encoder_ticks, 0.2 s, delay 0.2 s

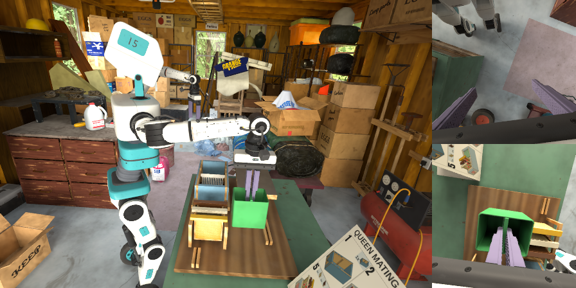R joints 18 106 -15 71 103 -98 -85, 310 -677 239, 0 -2 -100, -88 47 -1, 7. L joints 139 37 -126 100 -54 82 -131, 439 199 267, 0 0 -100, 0 100 0, 128. Torso joints 394. Base. Camera -101 -1201 689, 42 83 -37, 90 -44 5
2253,3255,1873,2856,3216,938,1082,7,3626,2464,611,3189,1438,2982,554,128,394,0,0,2048

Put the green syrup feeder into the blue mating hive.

2374,3314,1787,3103,3287,953,1278,0,3626,2465,611,3190,1438,2982,553,128,394,0,0,2048
